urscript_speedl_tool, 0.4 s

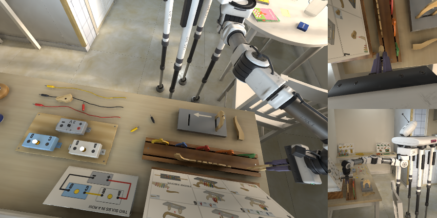R 434 546 72, -38 93 3, 8 0 100, 5. Base. Camera 1432, 7 88 47, 100 -8 0

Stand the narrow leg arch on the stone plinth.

speedl(in_tool([0.103, 0.019, -0.180, 0.21, -0.01, -0.51]), a=5)
rq_move(254)
set_base([0.000, 0.000, 0.000])
